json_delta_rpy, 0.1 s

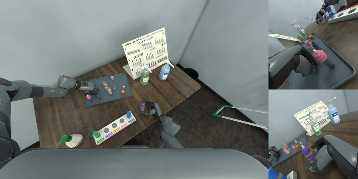R 419 -69 39, 24 88 -40, 97 -26 1, 55, tips 17 11 123, 27 82 125, 6 82 125, -13 40 67. L 543 311 22, 7 -8 -99, -26 96 -10, 3, tips 17 -38 123, 24 -56 124, 6 -57 125, -14 -43 56. Base. Head 0 57. Camera 120 0 726, 55 0 -84, 0 -100 0

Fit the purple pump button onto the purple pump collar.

{"left": {"position": {"x": 0.0, "y": 0.5, "z": 2.0}, "grip": 0.00}}
